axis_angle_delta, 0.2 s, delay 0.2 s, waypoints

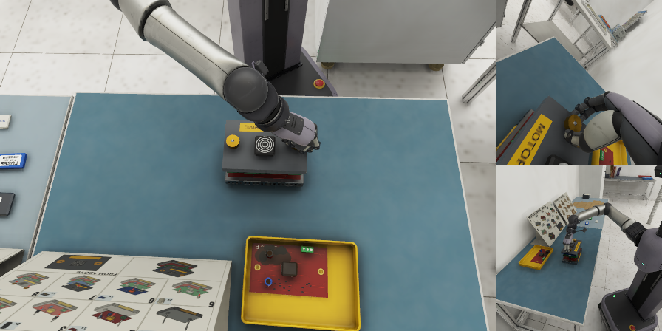R 476 -268 121, -1 -1 -100, 68 73 -2, 20, tips 12 24 104, 21 57 106, 5 56 105, -8 35 48. Base. Camera 711 -471 775, -34 13 -93, 47 88 -5

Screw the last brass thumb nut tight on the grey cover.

position: 0.1 0.1 0.1; rotation: 0.01 -0.02 -1.00 54.4; gripper: 0.6; thumb: 0.2 1.3 -0.4; index: -0.2 -1.0 -0.3; middle: 0.1 -0.8 -0.3; ring: 0.0 0.0 0.0
base: 0.0 0.0 0.0
